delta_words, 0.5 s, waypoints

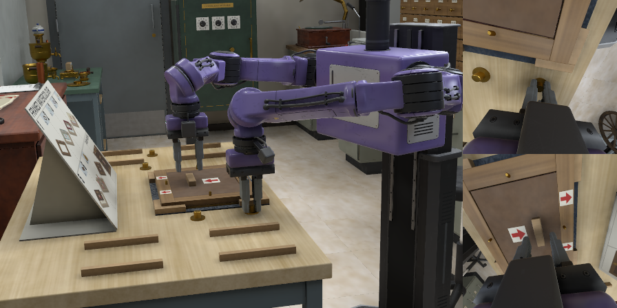R -117 399 1454, 0 100 1, -98 0 -18, 40. L 26 444 1278, 0 100 0, 98 0 18, 14. Camera 463, -1 25 97, 100 4 0

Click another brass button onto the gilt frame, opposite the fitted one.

R left 84 away 131 tipleft 1 close 3 L left 11 up 44 away 97 tipaway 0 close 14
